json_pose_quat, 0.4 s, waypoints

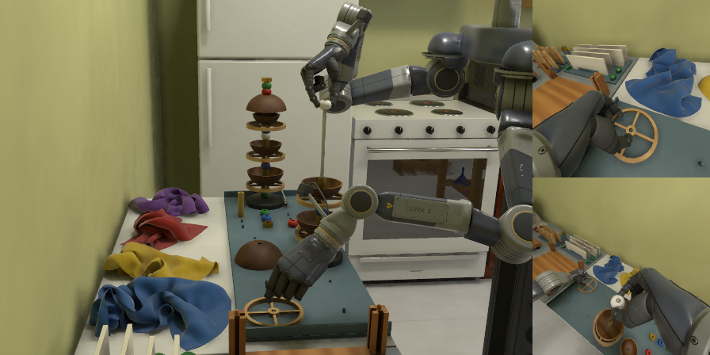R 470 51 396, -9 42 -91, 98 21 0, 11, tips 15 29 124, 16 65 125, 6 45 62, -10 43 56, -22 42 51. L 605 330 65, 30 -30 -90, -71 -70 0, 22, tips 15 -21 124, 15 -73 125, 6 -44 74, -10 -40 66, -22 -39 60. Base. Camera 747 1347 601, -11 -95 -28, -99 11 1
{"right": {"position": [0.470, 0.051, 0.396], "rotation": [0.169, -0.613, -0.760, -0.137], "gripper": 0.011, "thumb": [0.015, 0.029, 0.124], "index": [0.016, 0.065, 0.125], "middle": [0.006, 0.045, 0.062], "ring": [-0.010, 0.043, 0.056], "little": [-0.022, 0.042, 0.051]}, "left": {"position": [0.605, 0.330, 0.065], "rotation": [0.085, 0.900, -0.376, 0.202], "gripper": 0.022, "thumb": [0.015, -0.021, 0.124], "index": [0.015, -0.073, 0.125], "middle": [0.006, -0.044, 0.074], "ring": [-0.010, -0.040, 0.066], "little": [-0.022, -0.039, 0.060]}, "base": [0.000, 0.000, 0.000]}

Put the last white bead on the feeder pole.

{"right": {"position": [0.470, 0.051, 0.292], "gripper": 0.000, "thumb": [0.016, 0.043, 0.120], "index": [0.017, 0.052, 0.121], "middle": [0.007, 0.045, 0.062], "ring": [-0.010, 0.044, 0.055]}, "left": {"middle": [0.006, -0.043, 0.074], "little": [-0.021, -0.039, 0.059]}}
